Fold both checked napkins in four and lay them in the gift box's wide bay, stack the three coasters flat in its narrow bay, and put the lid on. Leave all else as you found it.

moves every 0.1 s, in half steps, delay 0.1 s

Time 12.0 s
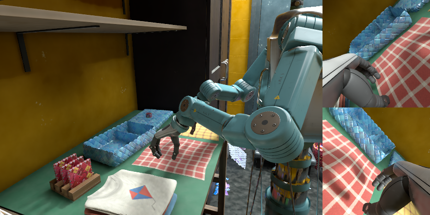C517 R522604484499600500408499539042t515518624i521575625m504575625e599568523 L499604431500600501592501461042t515481624i521425625m504425625e556552356

R502522494 L502524494498502500500
R504544490500502500500 L502546488
R504550490 L502552490
R502540494 L502540496
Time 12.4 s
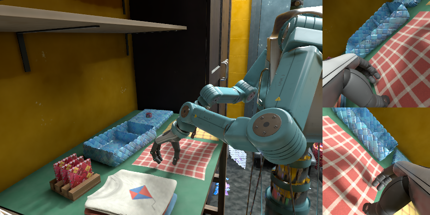C517 R523611483500600500408500540042t515518624i521575625m504575625e601570521 L500611429500600500592500460042t515481624i521425625m504425625e558554356

R500524498 L502524500
hold
Lm500499500
Rt501500501
Rm500501501 Lt501500501i500499501m500499501
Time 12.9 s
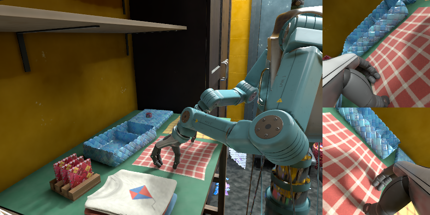C517 R523613482499600500408499540042t514518624i521575625m504575625e601570520 L500613429499600500592501460042t515482624i521425625m504425625e558554357

R502510502 L500512498m500499501
L500510498
R500508502
L500510498m500498500
hold
Rt502500500
Rm500502500 Li501498500
hold
Rt501503500i500497500m500498500 Lt501497500i500503500m500502500
R502506500t501505500i500495500m500495500 Lt500494500i500505500m500505500
